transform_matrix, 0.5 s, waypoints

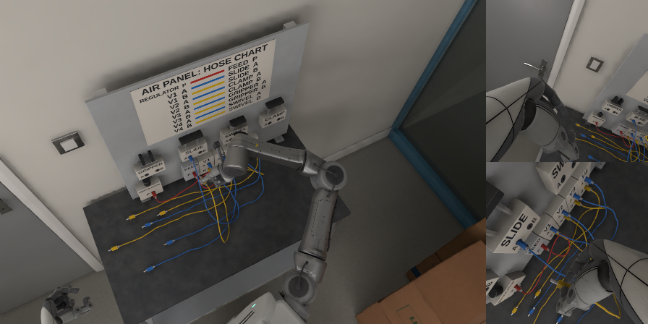R 601 -242 250, 39 71 -59, 5 -65 -75, 0, tips 18 39 122, 19 62 123, 7 48 67, -11 46 60. L 462 278 449, 15 -80 -59, -97 -24 8, 13, tips 16 -30 122, 18 -72 123, 7 -47 80, -11 -43 71. Base. Camera 10 137 1598, 36 -35 -87, -67 -75 2
right matrix: 0.920 0.053 0.388 0.601 -0.261 -0.654 0.710 -0.242 0.291 -0.754 -0.588 0.250; gripper: 0.000; thumb: 0.018 0.039 0.122; index: 0.019 0.062 0.123; middle: 0.007 0.048 0.067; ring: -0.011 0.046 0.060
left matrix: 0.202 -0.968 0.146 0.462 -0.557 -0.237 -0.796 0.278 0.805 0.080 -0.588 0.449; gripper: 0.013; thumb: 0.016 -0.030 0.122; index: 0.018 -0.072 0.123; middle: 0.007 -0.047 0.080; ring: -0.011 -0.043 0.071
base: 0.000 0.000 0.000

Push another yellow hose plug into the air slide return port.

right matrix: 0.855 -0.153 0.495 0.665 -0.491 -0.546 0.680 -0.305 0.166 -0.824 -0.542 0.218; thumb: 0.020 0.057 0.115; index: 0.022 0.046 0.115
left matrix: 0.203 -0.968 0.146 0.463 -0.558 -0.237 -0.796 0.277 0.805 0.080 -0.588 0.449; thumb: 0.017 -0.030 0.123; middle: 0.007 -0.047 0.079; ring: -0.011 -0.044 0.070
